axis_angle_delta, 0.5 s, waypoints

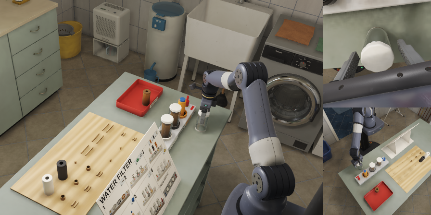R 426 -436 87, 0 0 -100, 18 -98 0, 80. Base. Camera 155 884 1198, 27 -72 -64, -90 -43 10

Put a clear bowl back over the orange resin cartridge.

position: 0.0 0.0 0.0; gripper: 4.5
base: 0.0 0.0 0.0
